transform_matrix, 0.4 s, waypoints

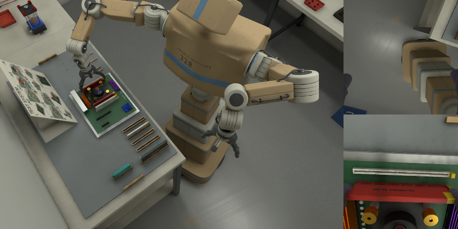R 299 -545 64, 0 0 -100, -94 35 0, 126, tips 0 -72 146, 0 71 145. L 369 253 361, 0 0 -100, 0 -100 0, 126, tips 0 75 146, 0 -74 147. Base. Camera 811 318 1388, -39 -26 -88, -54 84 0
right matrix: -0.352 -0.936 0.000 0.299 -0.936 0.352 0.005 -0.545 -0.005 0.002 -1.000 0.064; gripper: 0.126; thumb: 0.000 -0.072 0.146; index: 0.000 0.071 0.145
left matrix: 1.000 -0.001 -0.001 0.369 -0.001 -1.000 0.002 0.253 -0.001 -0.002 -1.000 0.361; gripper: 0.126; thumb: 0.000 0.075 0.146; index: 0.000 -0.074 0.147
base: 0.000 0.000 0.000

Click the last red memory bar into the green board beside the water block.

right matrix: -0.351 -0.937 0.008 0.299 -0.937 0.351 0.003 -0.545 -0.006 -0.007 -1.000 0.065; thumb: 0.000 -0.080 0.143; index: 0.000 0.080 0.143
left matrix: 1.000 -0.001 -0.001 0.369 -0.001 -1.000 0.000 0.255 -0.001 0.000 -1.000 0.360
base: 0.000 0.000 -0.001
